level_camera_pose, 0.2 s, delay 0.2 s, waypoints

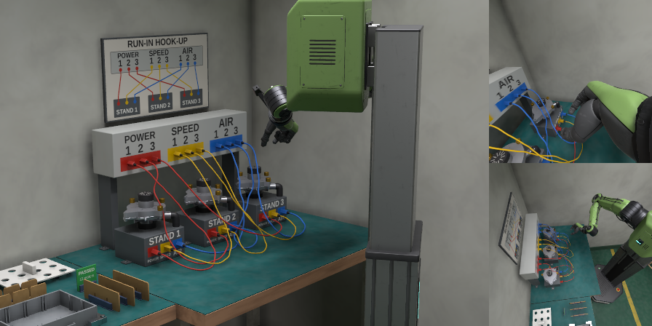R 73 413 2211, -43 77 46, 71 -2 70, 18, tips 15 24 125, 15 70 125, 7 44 74, -10 40 66. Base. Camera 733, 0 21 98, 100 1 0
R518603803457577546571498570018t500500500i500500500m500500500r500500500 B500500500

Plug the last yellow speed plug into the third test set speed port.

done
